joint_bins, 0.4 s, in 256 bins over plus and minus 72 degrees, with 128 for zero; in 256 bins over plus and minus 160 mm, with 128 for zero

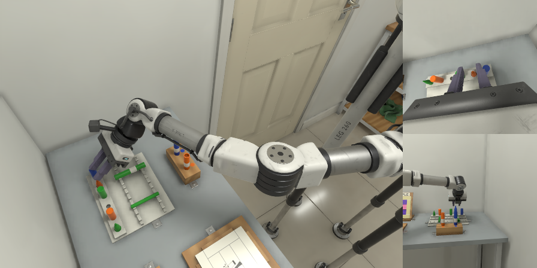R joints 32 90 98 55 131 71 -80, 735 -626 95, 69 -21 -69, -29 -96 0, 28. Torso joints 609. Base. Camera 865 -164 739, -51 -39 -76, -65 76 5

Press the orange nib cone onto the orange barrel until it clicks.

130 126 129 124 129 125 129 66 128 128 128 128
